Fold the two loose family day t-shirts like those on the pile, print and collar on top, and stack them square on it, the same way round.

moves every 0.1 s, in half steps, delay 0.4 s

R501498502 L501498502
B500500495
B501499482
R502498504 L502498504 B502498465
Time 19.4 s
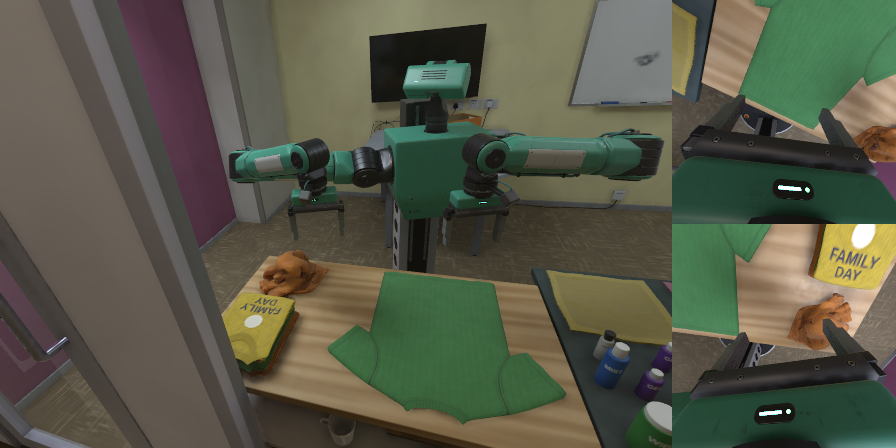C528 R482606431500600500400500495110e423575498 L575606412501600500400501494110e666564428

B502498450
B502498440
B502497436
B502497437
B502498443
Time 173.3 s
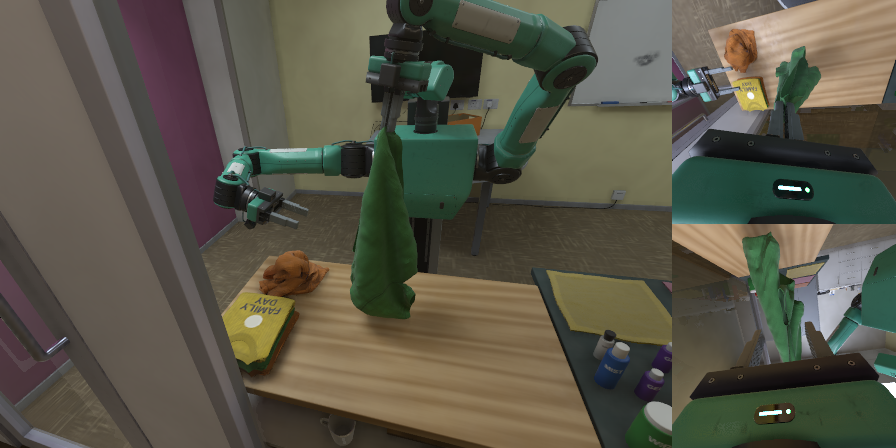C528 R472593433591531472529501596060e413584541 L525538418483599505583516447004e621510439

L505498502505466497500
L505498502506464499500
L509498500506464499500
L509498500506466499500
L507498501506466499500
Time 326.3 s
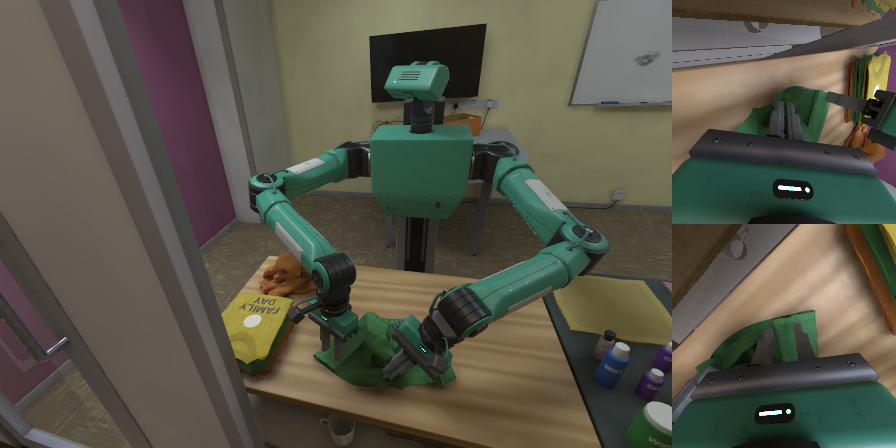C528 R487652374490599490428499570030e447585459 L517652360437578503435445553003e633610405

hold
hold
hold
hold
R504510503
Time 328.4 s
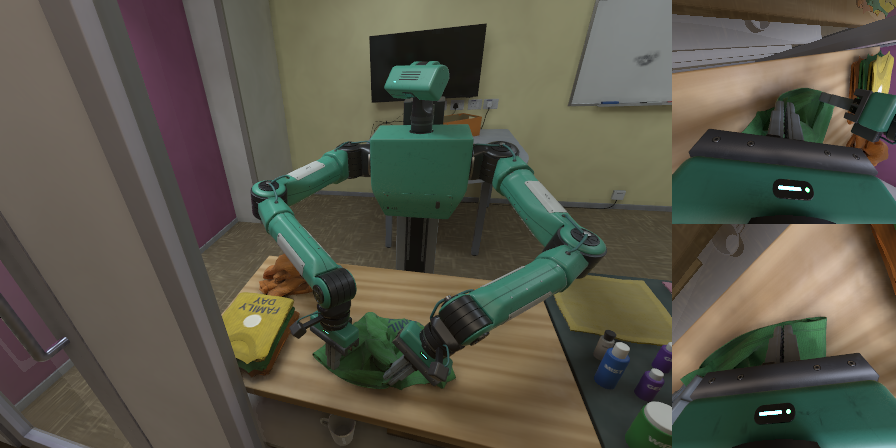C528 R486661374491599491429500570003e447589459 L517655359437578503435445553003e632611406

hold
R500494504
R498490505
R494482507
R494476510
R492470511
R490468511
R487464515
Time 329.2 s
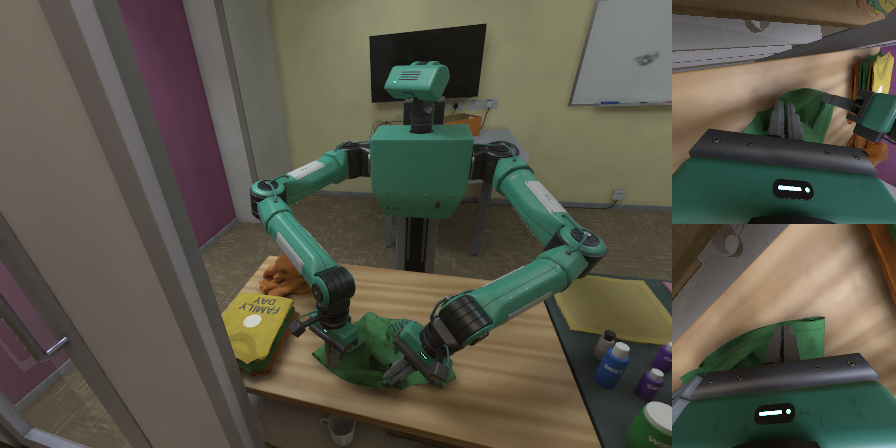C528 R486660375491599491429500570003e446588460 L517655359437578503435445553003e632611406

R487464515
R494474510
hold
R501498502
hold
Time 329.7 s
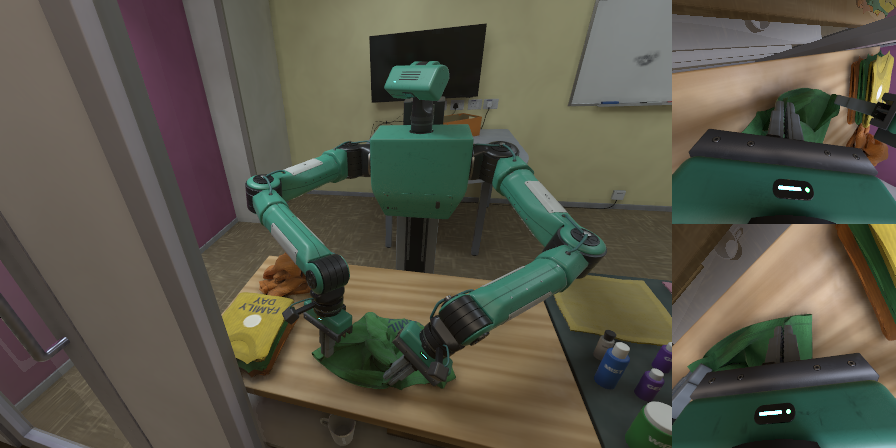C528 R482651378491599491429500570003e442584464 L517655359437578503435445553003e632611406

hold
hold
hold
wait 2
R498480505495494498500 L512476503496496495500
R498462505489488496500 L524452504491490491500
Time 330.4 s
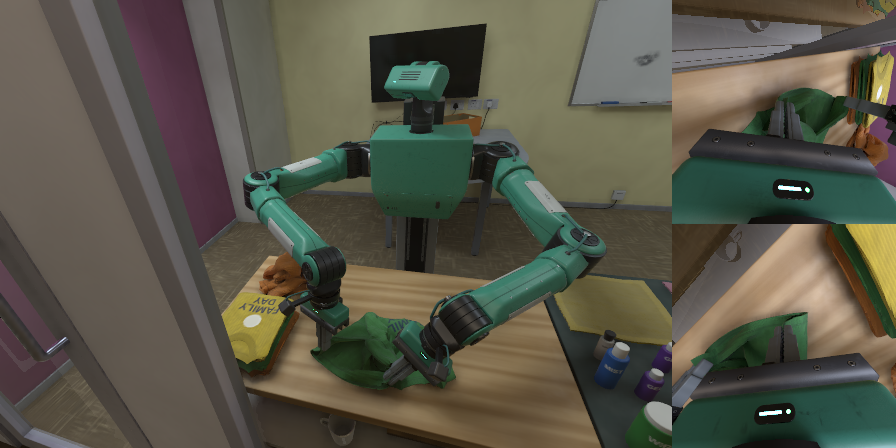C528 R482650378491599491429500570003e442583464 L517655359437578503435445553003e632611406

R498454505487488495500 L528440507491488491500
R498454505488488494500 L528444507491490491500
R498454505488488494500e482482522 L529446506490490489500
R502454504489486496500 L530444508490490489500
R503452505489486496500 L531442510491490491500
R503450507489488496500 L533442509491490491500
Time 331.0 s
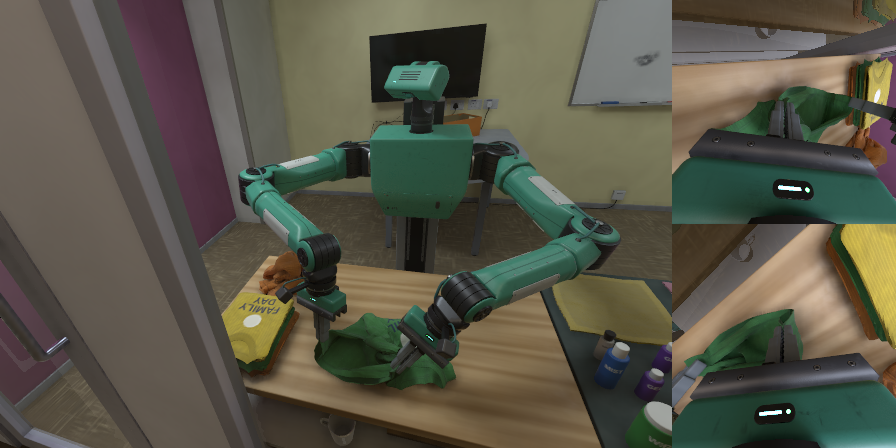C528 R481641379495598482423508563003e437580469 L522644360443582493428453551003e638603404

R502450508490488498500 L534444511494492492500
R506448508491488500500 L535444514496494495500
R510448513492490502500 L538442515496496497500
R512446516495490503500 L541442516498496496500
R514444520494488501500 L542440518498496496500
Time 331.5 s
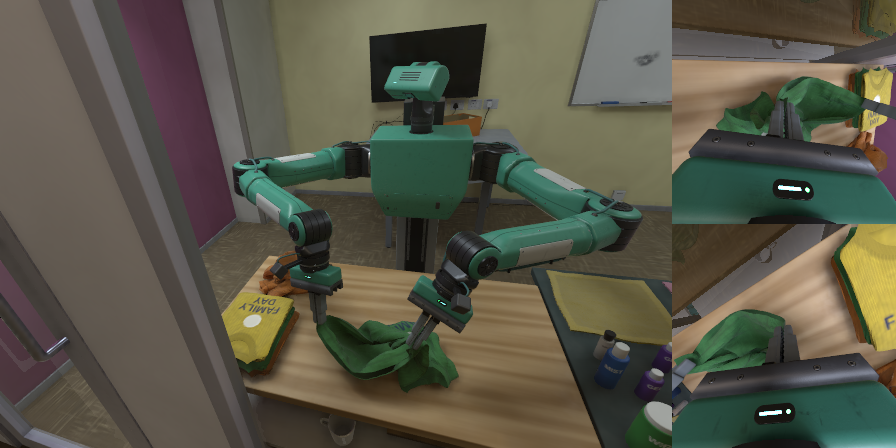C528 R482627380502596471416517551003e432576475 L532628362452585481419465547003e645591404

R517444523492488502500 L543442520498496496500
R518442525493490503500 L542442522496496497500
R522442527495490503500 L544442523496496495500e532466511
R523442529494488501500 L544442523497496495500e530466512
R521442530494488501500 L543440526498496496500e528468513
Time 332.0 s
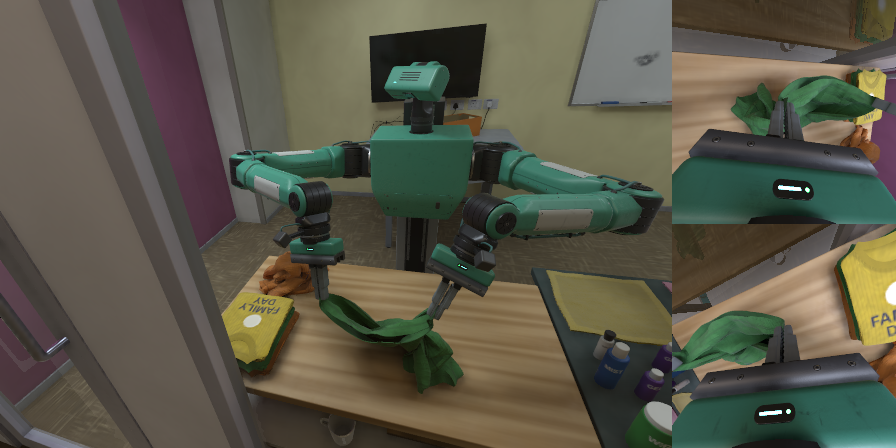C528 R485612385503594465411518541003e430570479 L543612367455586477416468544003e654583406

R521442530492490502500 L541442527498494496500
R523440531492490502500 L541440527498494496500
R524440533494490501500 L540442528498496496500
R523442534495488503500e502474513 L538442529496496495500
R519442531495488503500e502474513 L534442530496496495500
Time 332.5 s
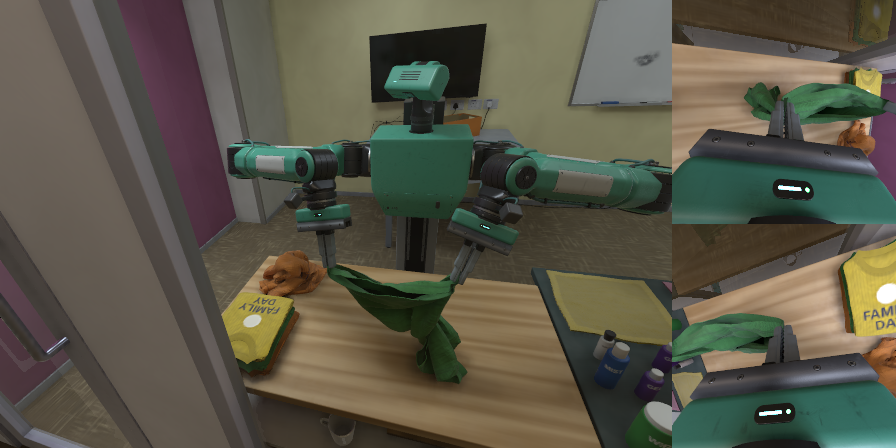C528 R490598392505591460407519531003e428564484 L553598372459587473413472541003e664574410

R519442531494490501500e501478511 L530442530498496496500
R519442531494494501500 L528442531498496496500
R517444532496498502500 L528442531497498499500
R517444532496500502500 L528444531496500500500
R520442533 L526444532
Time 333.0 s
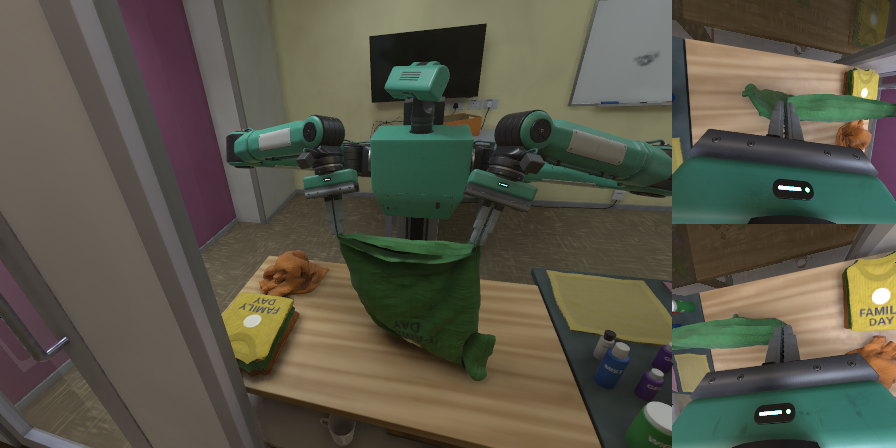C528 R496582400508589455404519520003e428557488 L563582380463587468411476538003e670566414

R519442535498500501500 L527442534497500499500
R516444534496500502500 L525444535497498499500
R517444536e510470511 L523444535495498498500e510470517
R518444538498500501500e510468513 L523444535
R518442538496500502500 L524442537497500499500
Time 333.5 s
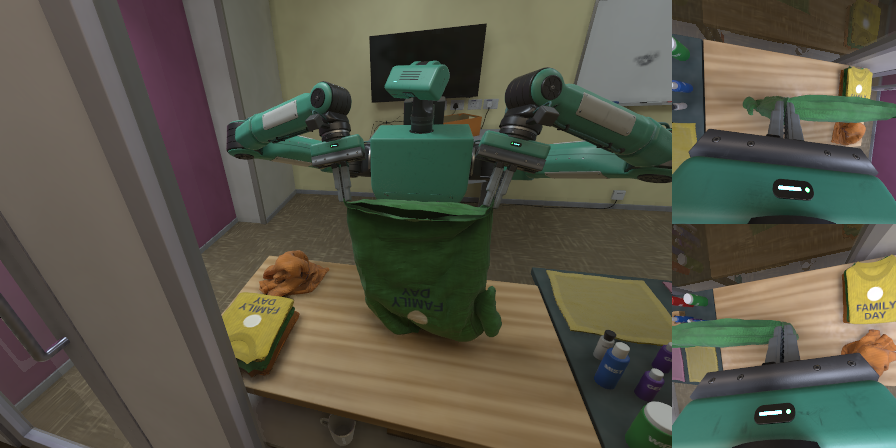C528 R501567409508587452404519519003e429550490 L571567388464587465410478538003e674559418

R520442537 L524444537497500499500
R518444538498500501500 L522446538496498500500
R516444539496500500500 L521444539496498500500
R517442541 L517444541496500497500
R516446539498500501500 L516448539496500497500
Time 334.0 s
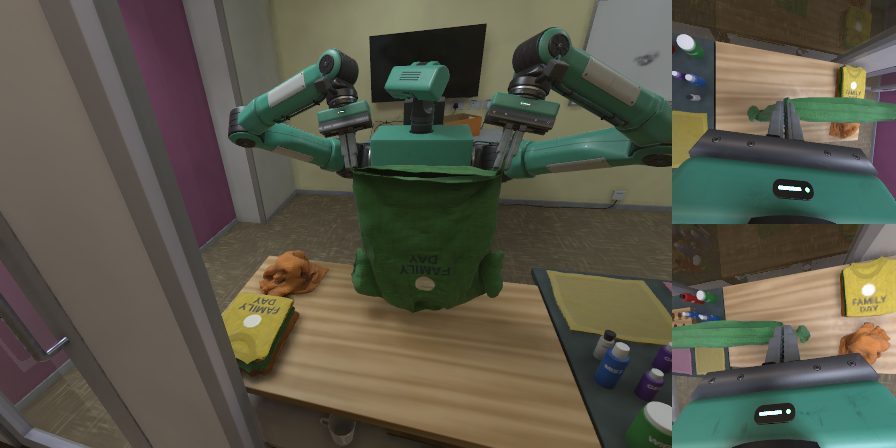C528 R506552419507586449403518518003e432542494 L577552397465586462410480538003e676552423

R511468524498500501500 L509468524
R504488509 L504488509
L500498500
hold
hold
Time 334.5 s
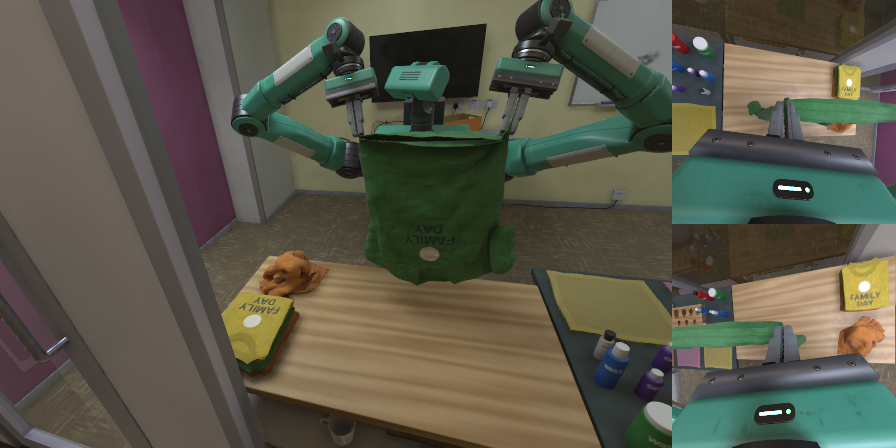C528 R510538428506584447403519518003e435535496 L581539407466585459409482538003e676545426

hold
R500498504 L501498506
R500498504
hold
hold
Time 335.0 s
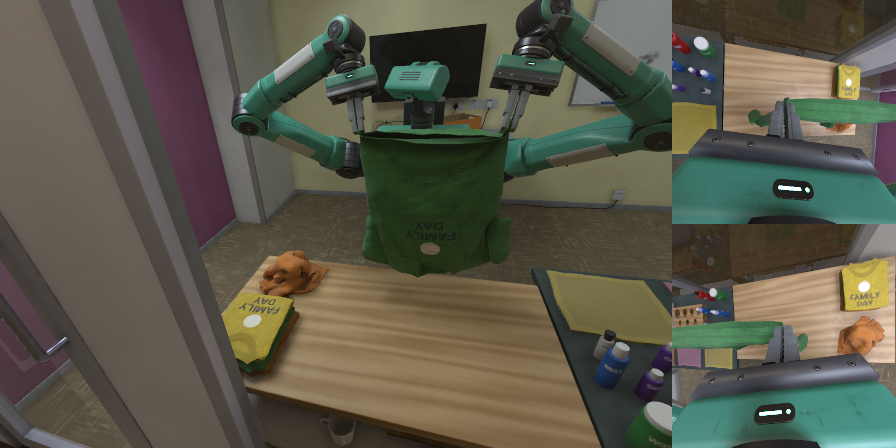C528 R510538428507585447403519518003e435535496 L581539406466585459409482538003e676545426

hold
hold
hold
hold
hold
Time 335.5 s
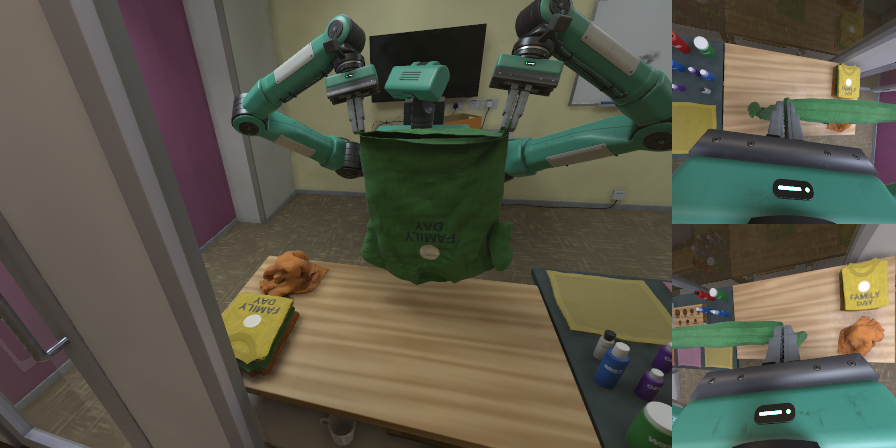C528 R510538428507585447403519518003e435535496 L581539407466585459409482538003e676545426

hold
hold
hold
hold
hold
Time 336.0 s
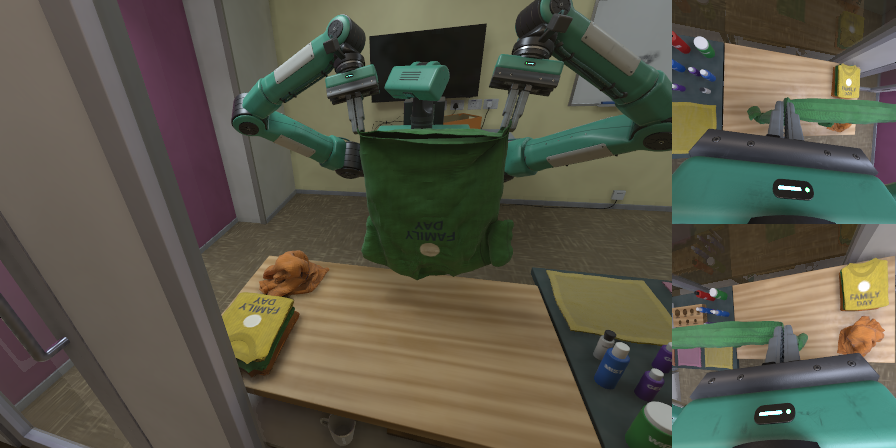C528 R510538428507585447403519518003e435535496 L581539407466585459409482538003e676545426

hold
hold
hold
hold
hold
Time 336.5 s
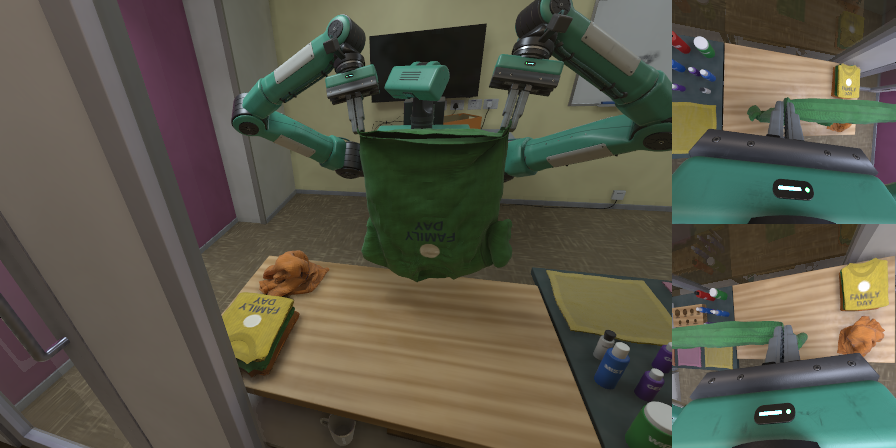C528 R510538428507585447403519518003e435535496 L581539407466585459409482538003e676545426

hold
hold
hold
hold
hold
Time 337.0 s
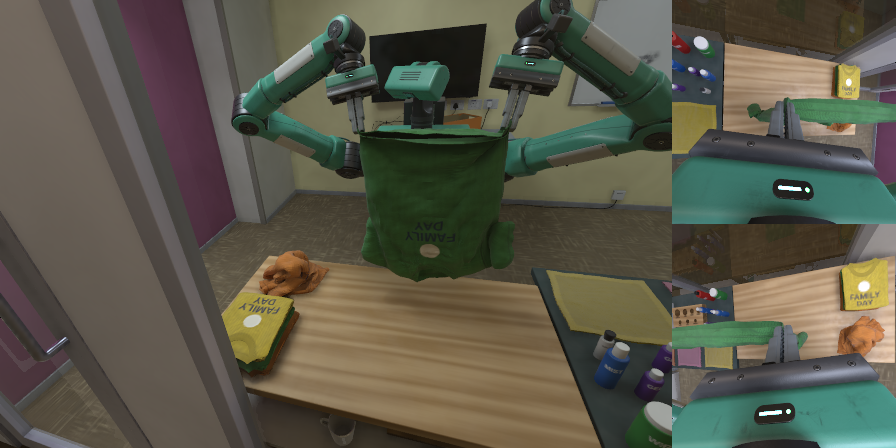C528 R510538428507585447403519518003e435535496 L581539407466585459409482538003e676545426

hold
hold
hold
hold
hold
hold
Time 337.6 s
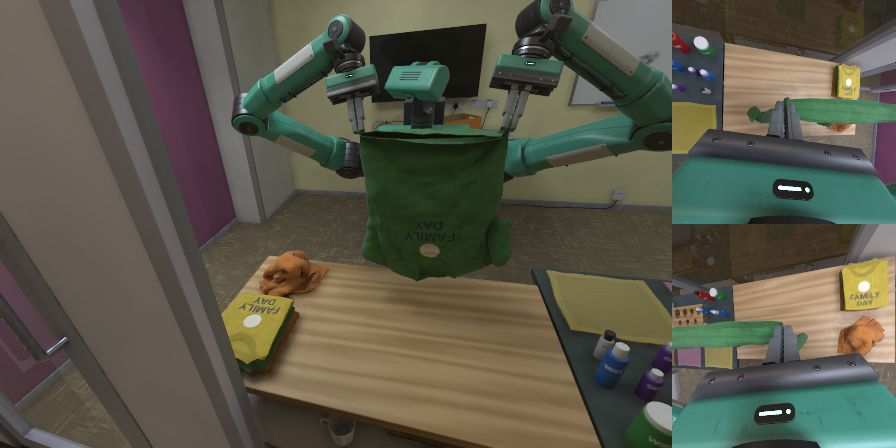C528 R510538428507585447403519518003e435535496 L581539407466585459409482538003e676545426

hold
hold
hold
hold
hold
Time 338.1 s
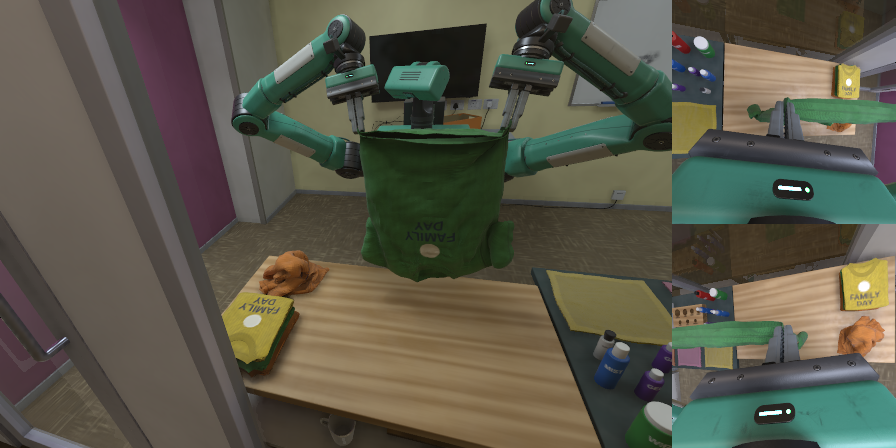C528 R510538428507585447403519518003e435535496 L581539407466585459409482538003e676545426

hold
hold
hold
hold
hold
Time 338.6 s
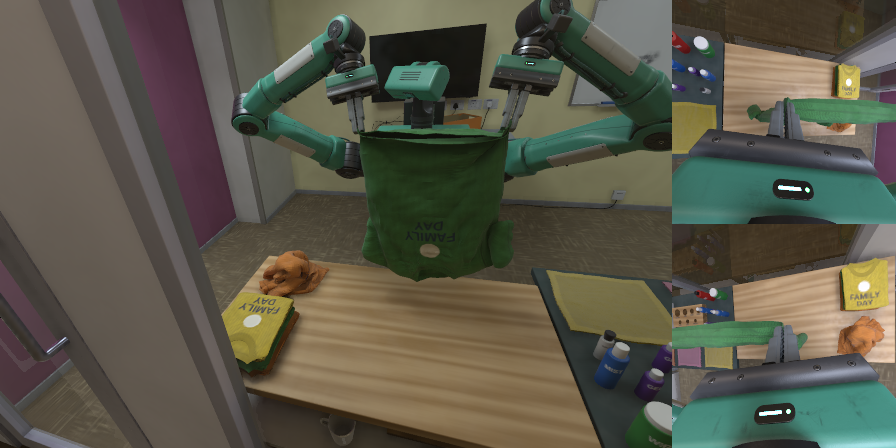C528 R510538428507585447403519518003e435535496 L581539407466585459409482538003e676545426

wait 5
R509500533504500500500e499492512 L509498533504500500500
R519500564511500499500e500486518 L519498564510500498500
R523496577512500497500e500488518 L524496579512500497500e517480523
R522498576512500497500 L523496577512500497500e525472535
R521500572513500498500 L522500574512500497500e521478530
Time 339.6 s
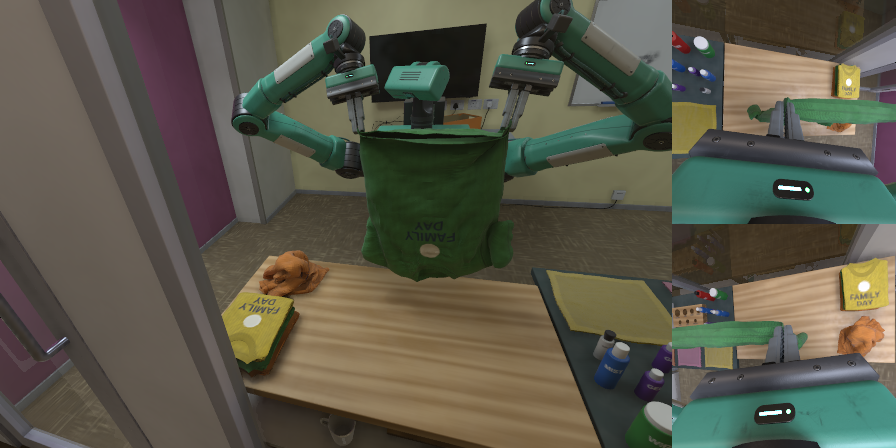C528 R511539428507585447403519518003e435534497 L581539407466585460409482538003e677545427

R521502572513500498500 L521500572512500497500e514486520
R521502577514500496500 L522500576514500496500e509490515
R523502582514500496500 L525500581514500496500e509490515
R524502588514500496500 L526502587514500496500e512490516
R525504590514500496500 L525506590514500496500e512490516
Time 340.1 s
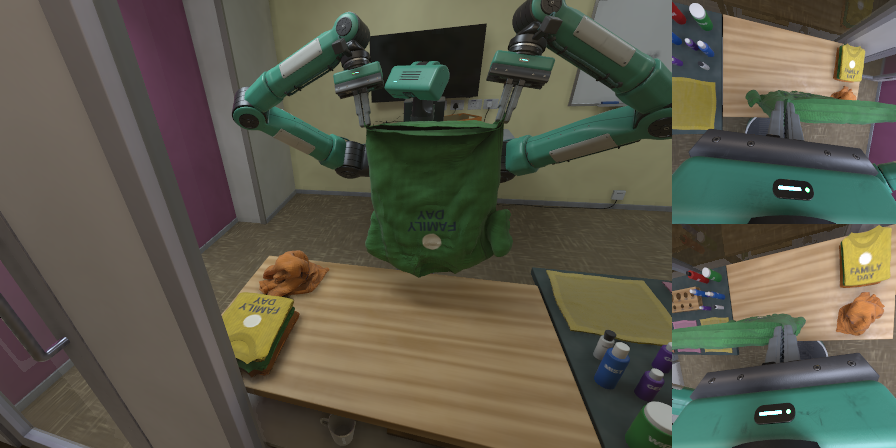C528 R517539448508590457404519520003e435531502 L587539427469590469409480536003e682539434

R524506584514500496500 L525508586514500496500e510492517
R522508574514500498500 L522510574515500495500e509494514
R516510557516500497500 L517510554515502495500e506498508
R511514537514500496500 L511514537514502496500
R504524518 L504524518
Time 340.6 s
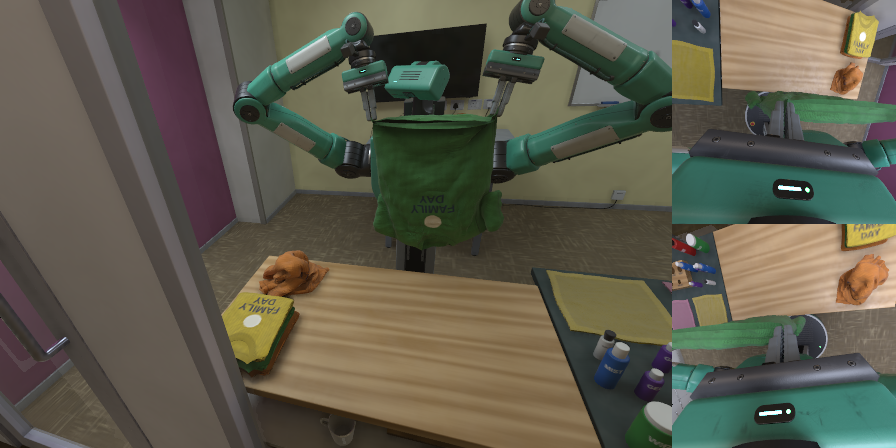C528 R523540471512594468405520522003e435527508 L594540450472594480408479533003e686537439

R501536506504500498500 L501534506
R499552503 L499550503
R499564503e482522500 L501566502e518526496
R499572503e480524500 L501574502e522530499
R500576504e483526497 L502576504e518534496
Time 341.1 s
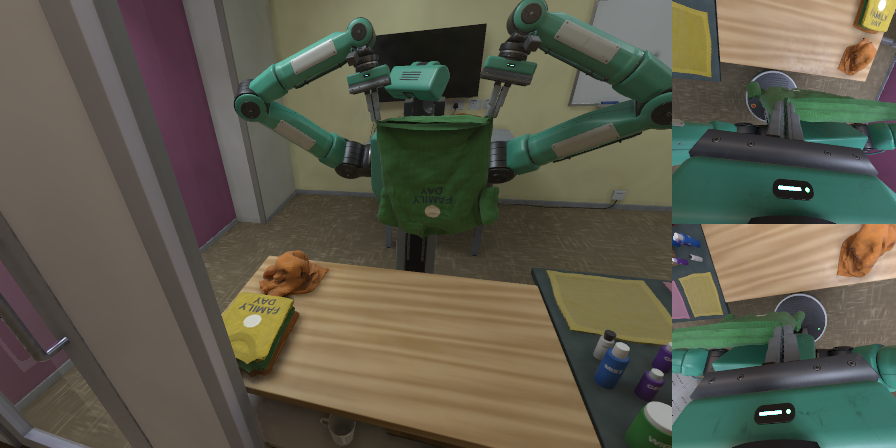C528 R526545481515596477405520525003e434529509 L597545460475596489407479531003e688538440

R499574503e484526494 L501574502e514534496
R498568501e486524493 L498568501e514528496
R497560495498500501500e489522492 L497558495e511524495
R494552487496498502500e491522491 L495552485497500499500e506526490
R491548471 L492548469496500500500e500534480
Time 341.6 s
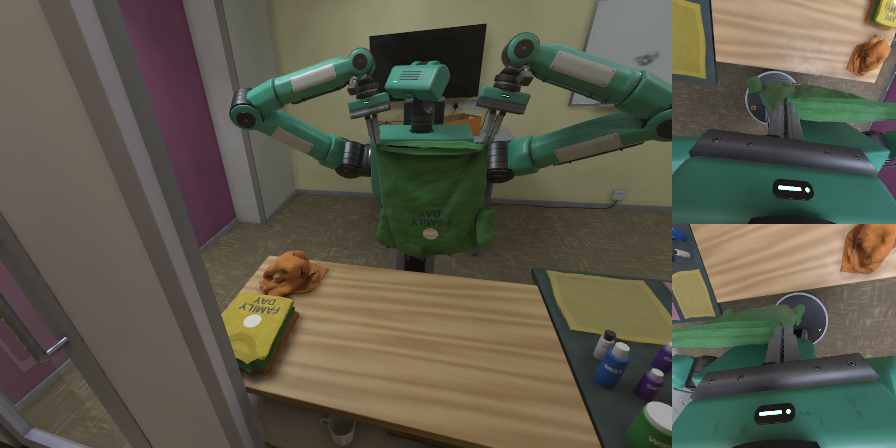C528 R526565481515596478405520525003e429535508 L597564460475596489407479531003e693547439

R486544456496500502500 L488544455496500502500
R482544444 L482542444496500502500
R482542438496500500500 L482542438496500500500
R480540434494500501500e489534485 L480540434496498500500
R477540433 L479538432495500503500
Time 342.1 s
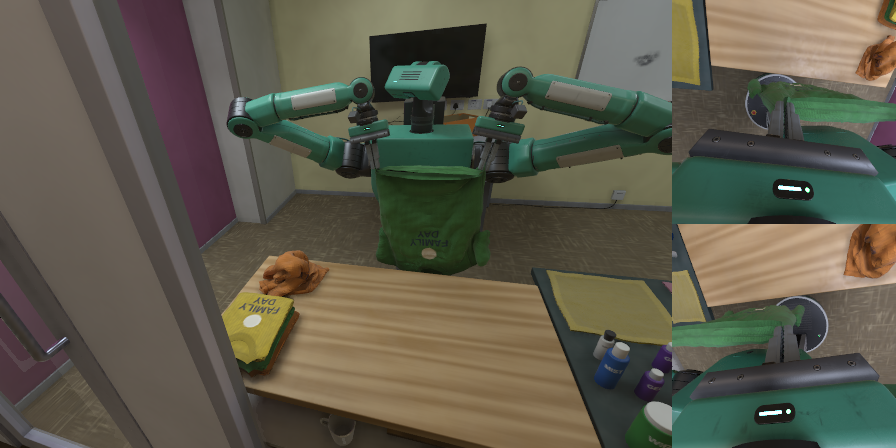C528 R524581474514596476405520524003e427542505 L595581453474596488408479532003e695555436

R478540435496500502500 L480538434495500503500e496528486
R482540438495500503500 L483540435e494524487
R482540442 L483540441496500500500e491522486
R483540446496500500500 L485540445496500500500e491524486
R484542448 L483540446496500502500e491524486
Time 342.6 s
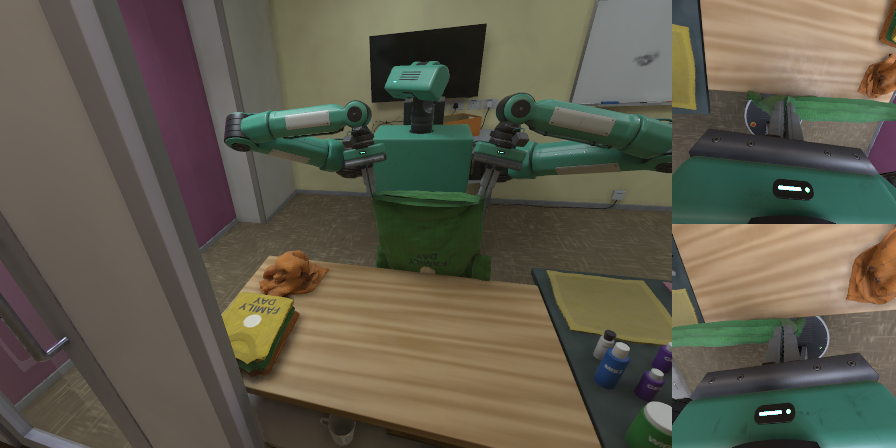C528 R519594456513595473405520523003e424552499 L590593435473595484408479532003e693564431

R482542449496500502500 L483542446496500502500
R484542448 L483542446
R484542448 L484542448496500500500
R483542446496500500500 L484540448
R484540448 L486542447
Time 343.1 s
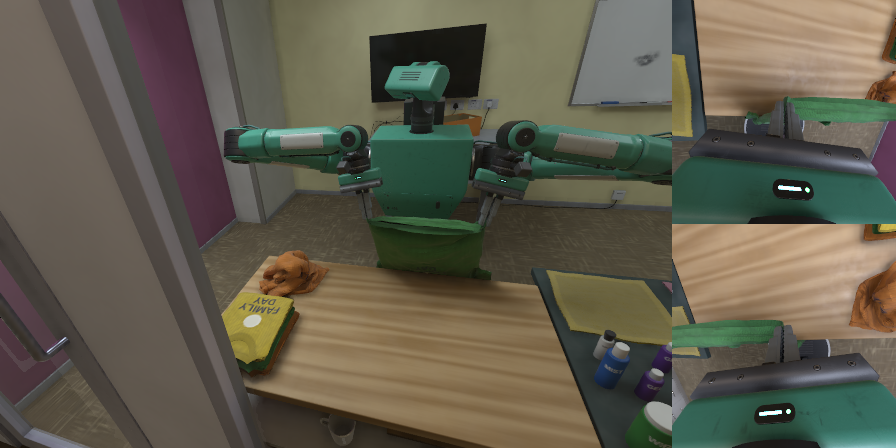C528 R514604442513595471405520522003e423560495 L585604421473595482408479533003e692570427

R482540449496500502500e507522481 L484540448496498502500
R484542448e505518482 L484540448e485516487
R484540448496502502500e507520481 L485538445496500502500e484514485
R484538448e507522481 L485538445e481514483
R485538450 L484538448496500500500e479518483
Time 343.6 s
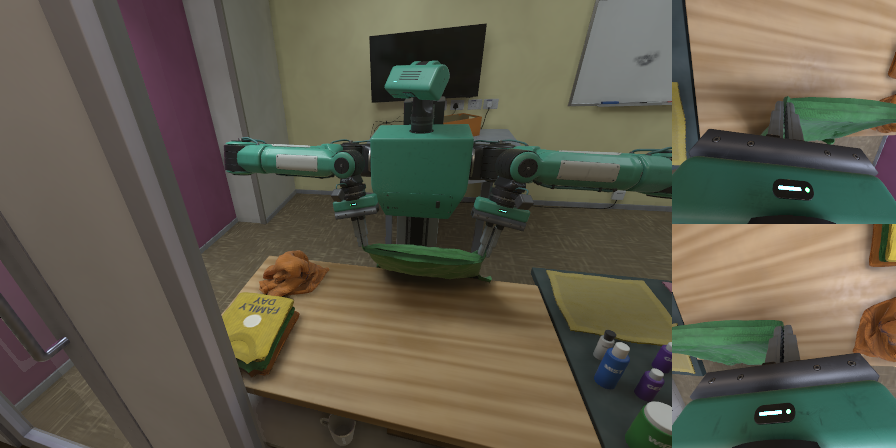C528 R510616426512594469404520522003e423567490 L581616406472594481408480533003e688577423

R485538450496500500500 L485538450
R483536450 L485536450
R483536450 L485534450498500501500
R484534448498500501500 L487534449
R485532450 L485534450498500501500
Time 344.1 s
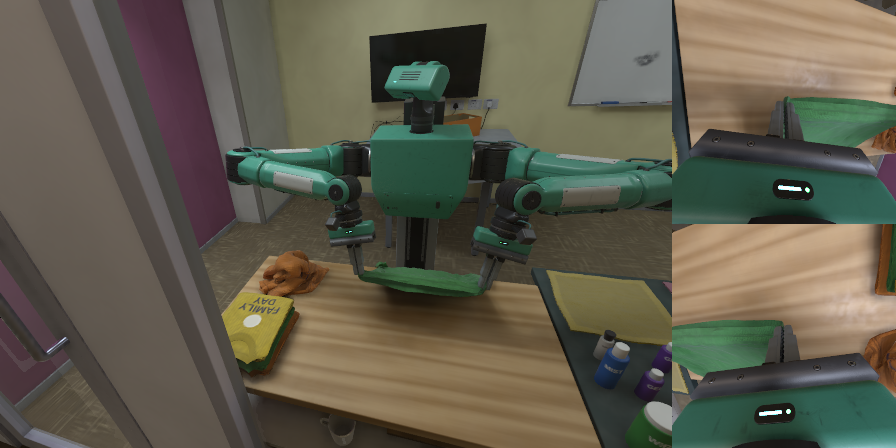C528 R506628411511594467404519522003e425573485 L576628390472593478408480534003e683581419

R486532451 L485532450
R485532450 L485532450
R483532450 L485530450
R483530450 L485530450
R484530452e519514475 L486530451e466510485
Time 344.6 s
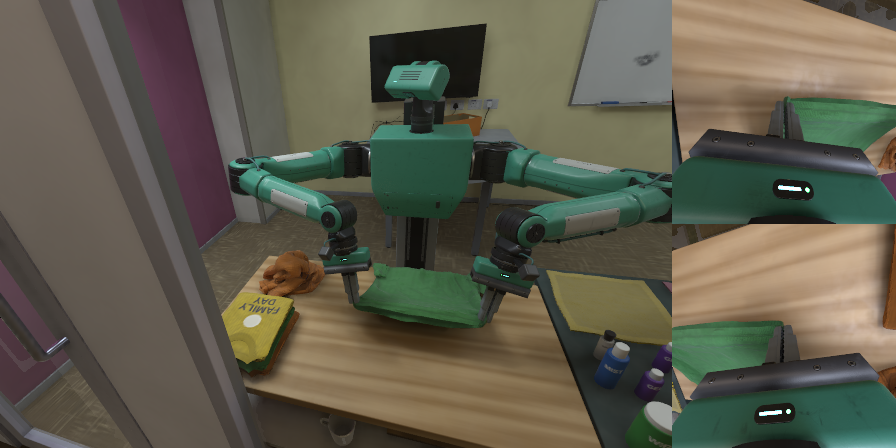C528 R501638397511593466404519522003e428579479 L572638376471593477408480534003e677587415

R486530451 L486528451
R486528451 L486526451
R486528451 L486528451
R484526452 L486528451
R484526452 L486526451
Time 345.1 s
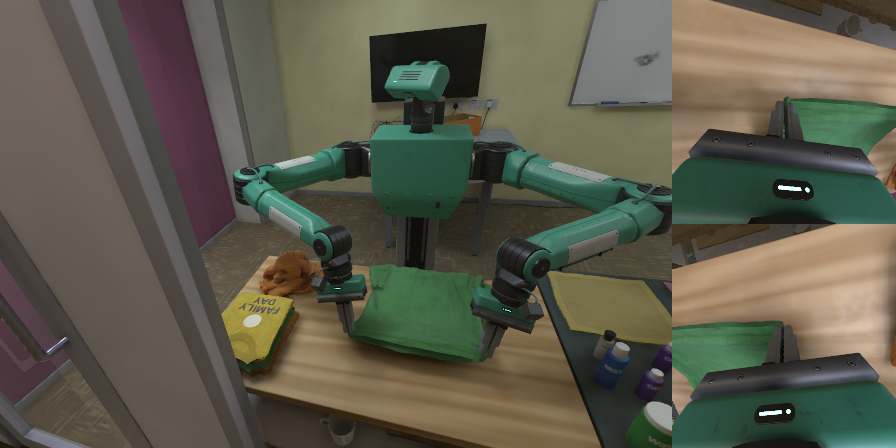C528 R497647383511593466404519522003e433584472 L568647361471593477408480534003e669590411

R484526452498500501500 L487524453
R486524456 L488522457
R493514475 L492512473
hold
hold
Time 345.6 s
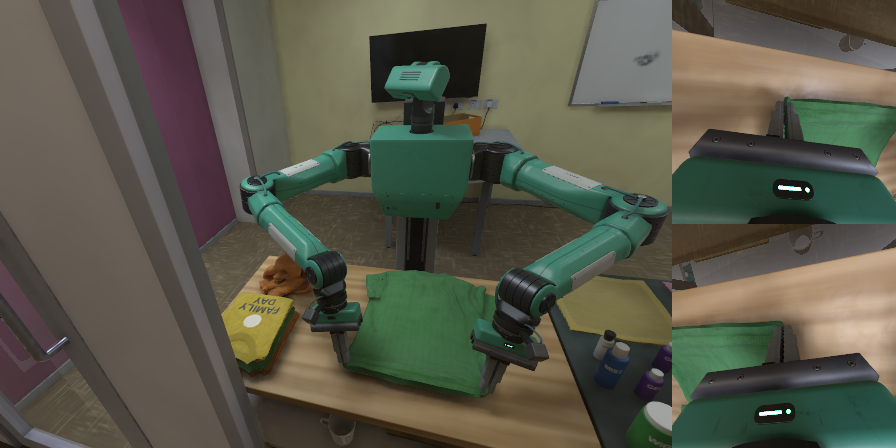C528 R493656369511593466404519522003e440589466 L564655347471593477408480534003e659595408

hold
R500498500 L501500502
hold
L500500500
L500500500
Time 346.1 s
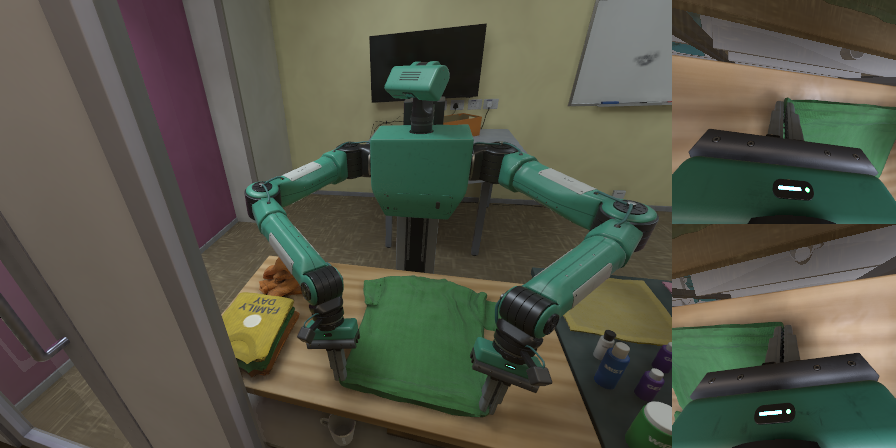C528 R491658364511593465404519522003e441591464 L562658343471593477408480534003e656596407

hold
hold
hold
R511500499 L512502497
R522504494 L523504493
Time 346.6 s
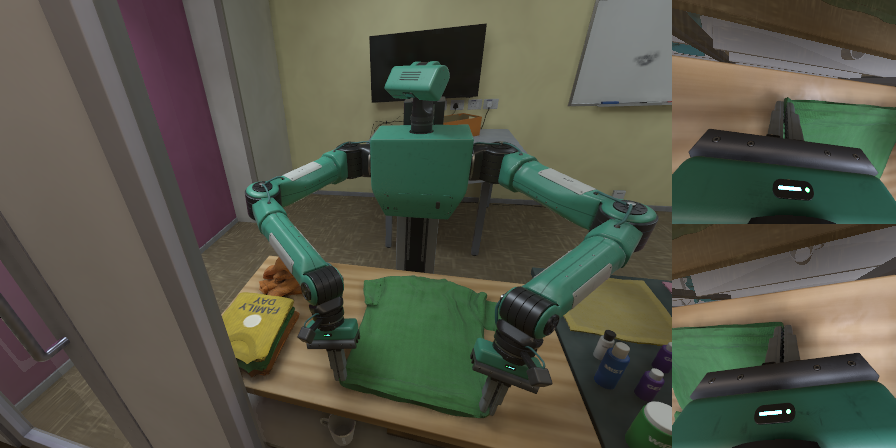C528 R491658363511593465404519522003e442591464 L562659342471593477408480534003e656596407

R525506493 L525506493
R522504494 L522506494
R516502497 L514504496
R509502500499500498500 L510500498499500498505
R504500500
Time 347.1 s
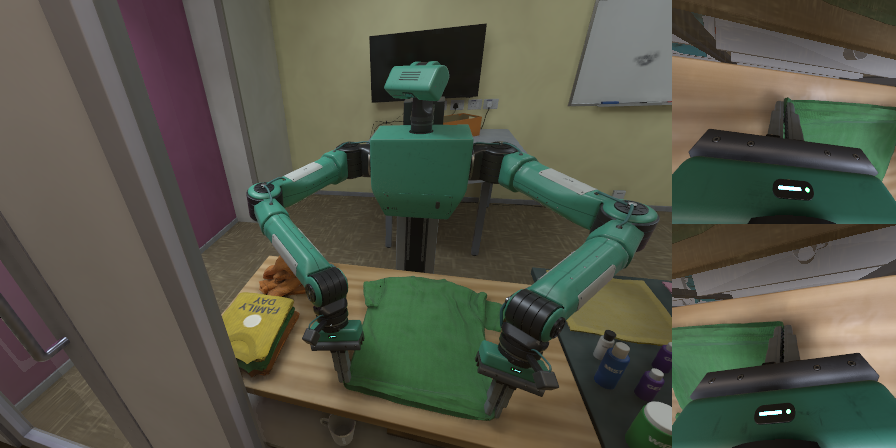C528 R495659362511593465404519522003e444592462 L566660341471593477408480534003e658597407

R501498502 L501498502498500501508
hold
L501498502500500500507
hold
hold
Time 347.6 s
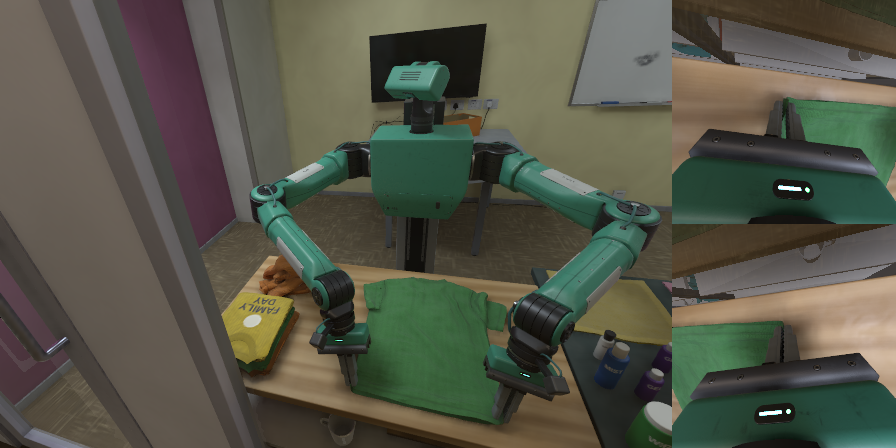C528 R497660361511593465404520522003e446592460 L568661340471593476408480534015e659597408

hold
hold
hold
R500498500 L500494504
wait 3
L503474501
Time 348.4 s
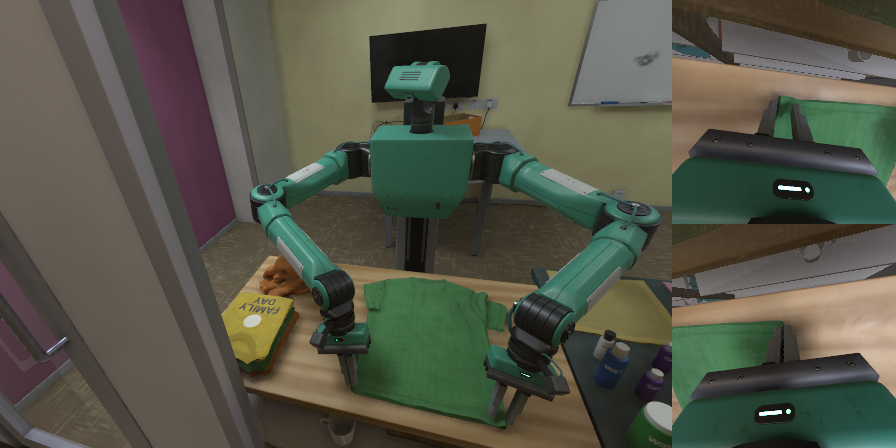C528 R497660361511593465404520522003e446592460 L568660340471593477408480534022e659597408

L505450502
L504440505
L503446507
L503450505
L501456506502500499503
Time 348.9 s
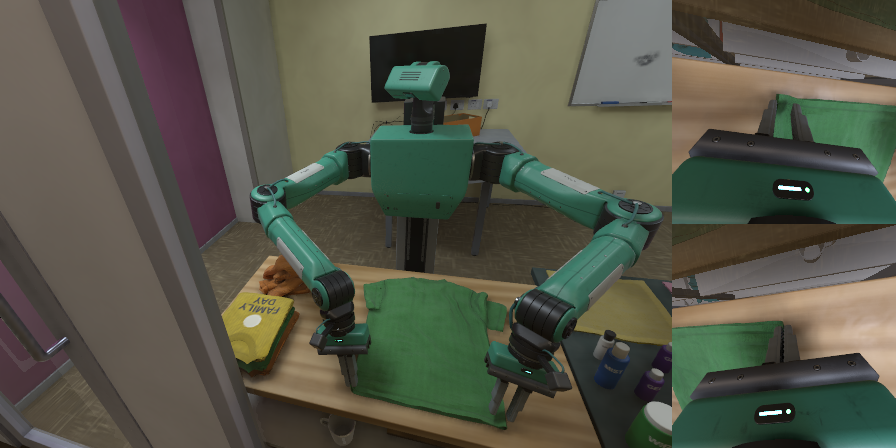C528 R497660361512593465404520522003e446592460 L569654340471593477408480534022e660595408

L500460509503500496500
L499466512505500496500
L497468517505500497500
L497466521505500497500
Re505504496 L498466528507500497500e492478497
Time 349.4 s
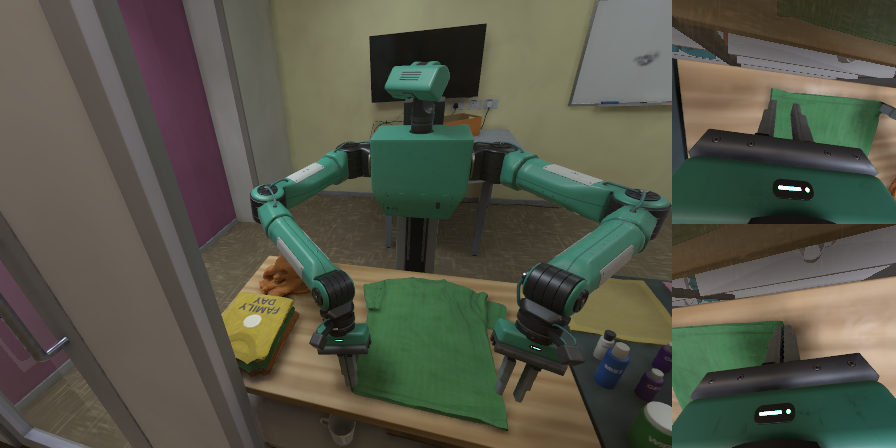C528 R497660361511593465404520522003e446592460 L569643341472593478408481534025e661589408

L495468531507500497503
L493468537505500497500
L493470541506500495500
L493470545506498495500
L489472552507500497503
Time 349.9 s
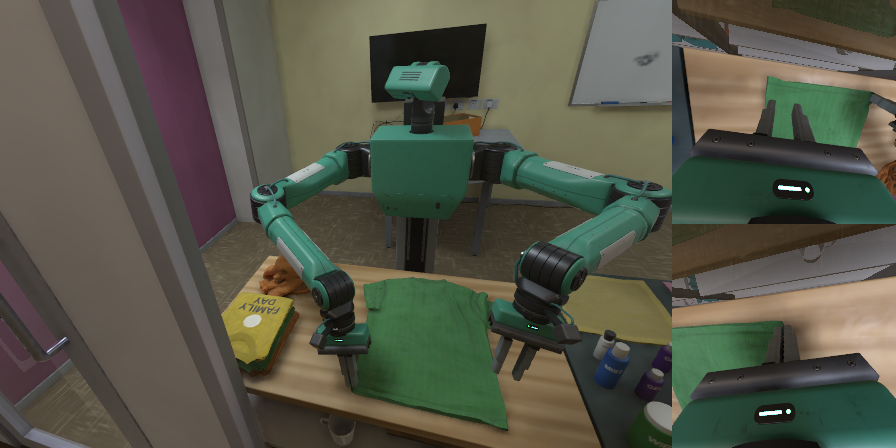C528 R497660361511593465404520522003e446592460 L568633348475596484407482532028e661584408

L488472554505500497500
L488474559505500497500
L488476563507500497500
L485476567507500497503
L483476572507500497500
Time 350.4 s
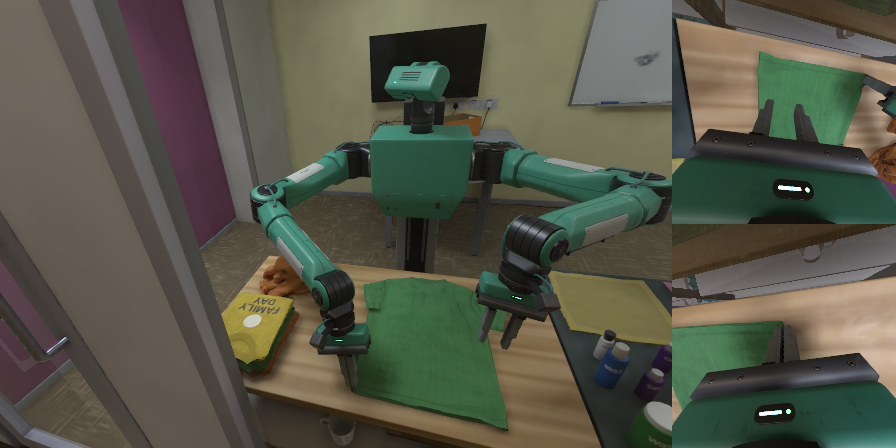C528 R497660361512593465404520522003e446592460 L566627359479597488406483531031e661580409

L483480577507500497500
L482482579507500497500e493486499
L481482582507500497503e488480499
L479484587507500497500
L479488592507500497500
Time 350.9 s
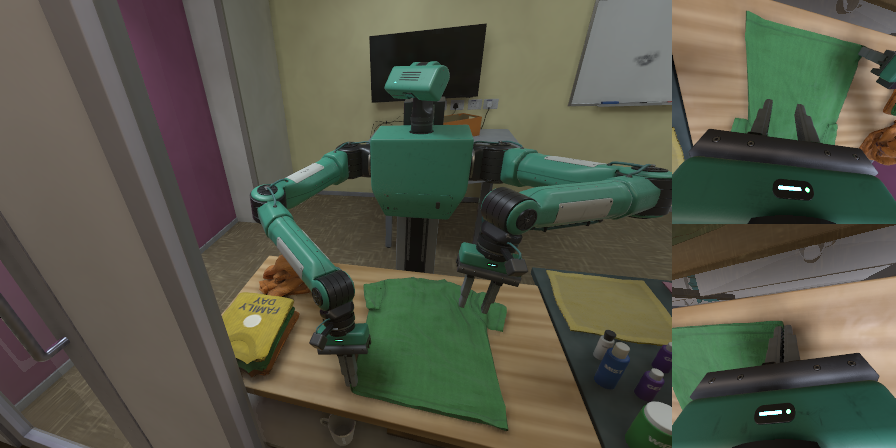C528 R497660361512593465404520522003e446592460 L562621378482598494406484530034e661576409

L478488594507500497500
L477492597505500497503
L475494602505500497500
L477496597507500497500e466484494
L486496560e476490496
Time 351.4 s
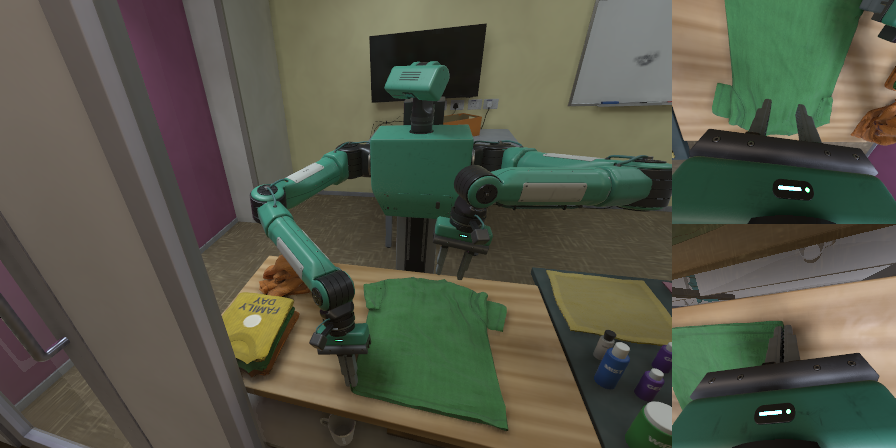C528 R497660361512593465404520522003e446592460 L556617402485599500405486529037e657572409

L496498520
hold
hold
L501498502
hold
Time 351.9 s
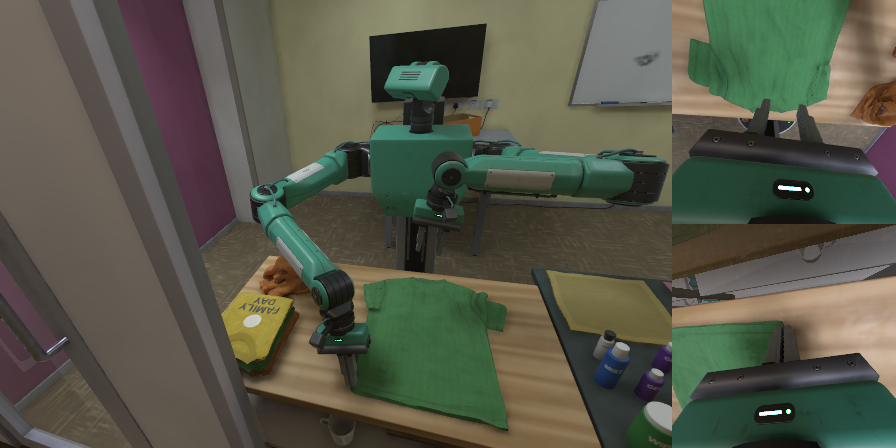C528 R497660361512593465404520522003e446592460 L552616420487599504405486528040e651569407

L482508513499500498500
L452528529498500496500
L431540541499500494500
L426542544498500492500
L431544541497500493500e404504494
L437542541497500495500
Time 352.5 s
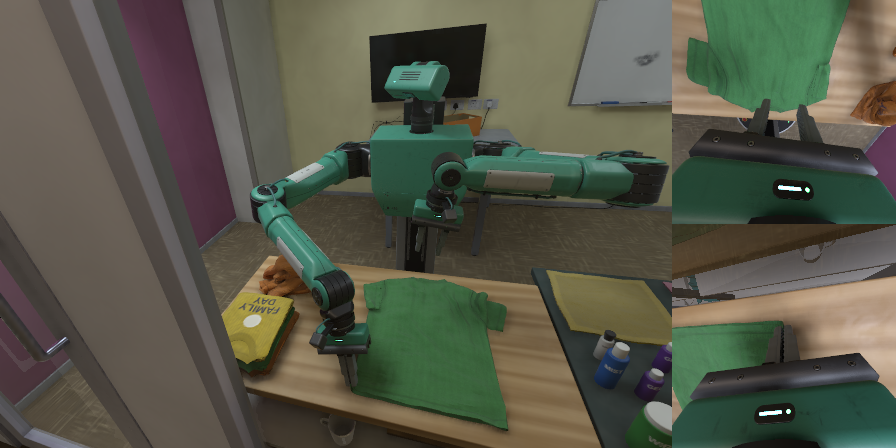C528 R497660361511593465404520522003e446592460 L549618422488599504405487528040e645569406

L443540538497500495500
L447540532497500495500
L452540529497500495500
L457540527497500495500
L465538523499500494500
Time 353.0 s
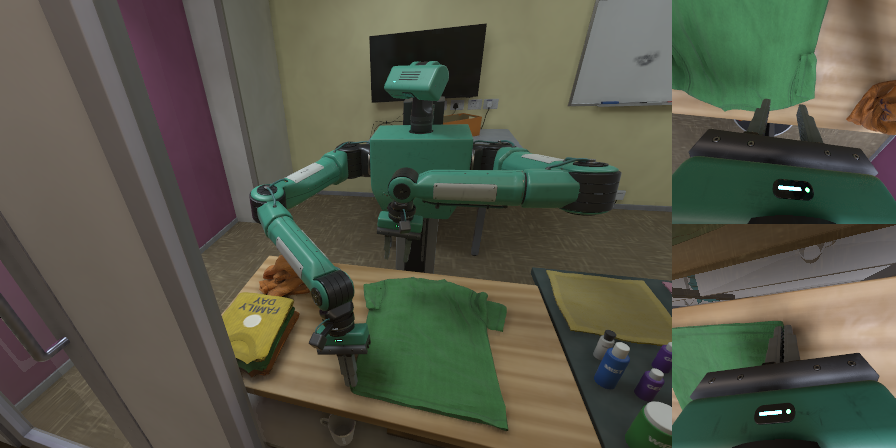C528 R497660361512593465404520522003e446592460 L530630433495600502404494528040e620571405

L469536519497502495500
L476538514497502495500
L483538510497500495500
L488536508498500496500
L492534506498500496500
